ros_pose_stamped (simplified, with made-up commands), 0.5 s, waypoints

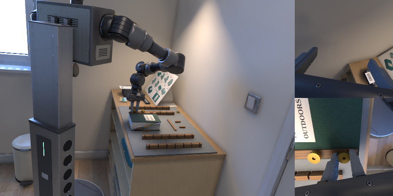R 333 -242 93, 0 0 -100, -78 63 0, 24. L 584 342 435, 85 20 -49, 24 -97 2, 110. Base. Camera -857 -837 652, 87 37 -33, 43 -89 12
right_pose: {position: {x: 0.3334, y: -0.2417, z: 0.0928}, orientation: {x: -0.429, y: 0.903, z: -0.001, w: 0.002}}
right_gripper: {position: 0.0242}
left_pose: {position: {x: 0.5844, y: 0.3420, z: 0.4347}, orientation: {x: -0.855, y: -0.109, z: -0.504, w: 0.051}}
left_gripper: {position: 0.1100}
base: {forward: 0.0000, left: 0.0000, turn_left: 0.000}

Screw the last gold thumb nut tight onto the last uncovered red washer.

right_pose: {position: {x: 0.3337, y: -0.2418, z: 0.1046}, orientation: {x: -0.424, y: 0.906, z: -0.001, w: 0.002}}
right_gripper: {position: 0.0362}
left_pose: {position: {x: 0.5845, y: 0.3420, z: 0.4347}, orientation: {x: -0.855, y: -0.109, z: -0.504, w: 0.051}}
